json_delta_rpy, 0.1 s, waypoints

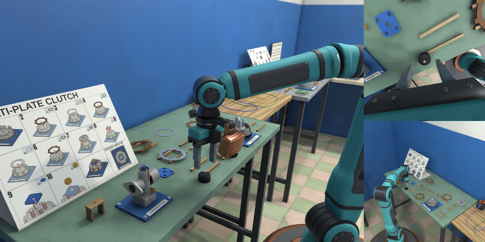R 507 165 67, 0 0 -100, -56 -83 0, 57. Camera 379 972 494, 23 -91 -34, -97 -26 2

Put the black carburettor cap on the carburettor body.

{"arm": {"position": {"x": -0.7, "y": 0.1, "z": -30.6}, "rotation": {"roll": 0.0, "pitch": 0.0, "yaw": -0.4}}}
